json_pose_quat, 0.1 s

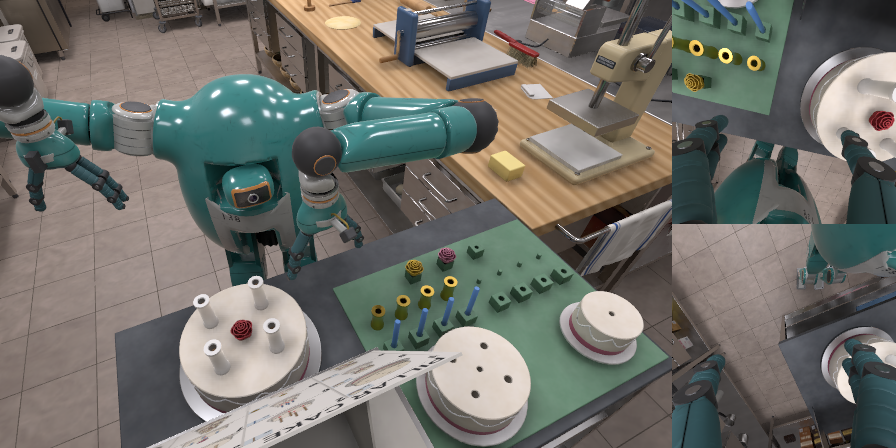R 260 -278 297, 0 0 -100, 0 100 0, 126, tips 0 -75 146, 12 74 147, -12 74 147. L 364 172 216, -3 1 -100, 50 -86 -3, 126, tips 0 73 146, 12 -69 148, -12 -72 147. Base. Camera 854 168 786, -71 4 -71, 8 100 -2
{"right": {"position": [0.260, -0.278, 0.297], "rotation": [0.001, 0.000, 1.000, 0.001], "gripper": 0.126, "thumb": [0.000, -0.075, 0.146], "index": [0.012, 0.074, 0.147], "middle": [-0.012, 0.074, 0.147]}, "left": {"position": [0.364, 0.172, 0.216], "rotation": [0.009, -0.965, -0.261, 0.014], "gripper": 0.126, "thumb": [0.000, 0.073, 0.146], "index": [0.012, -0.069, 0.148], "middle": [-0.012, -0.072, 0.147]}, "base": [0.000, 0.000, 0.000]}

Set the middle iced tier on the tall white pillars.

{"right": {"position": [0.261, -0.278, 0.297], "rotation": [0.001, 0.000, 1.000, 0.000]}, "left": {"position": [0.370, 0.225, 0.210], "rotation": [0.014, -0.970, -0.244, 0.014], "thumb": [0.000, 0.075, 0.146], "index": [0.012, -0.074, 0.146], "middle": [-0.012, -0.074, 0.147]}}
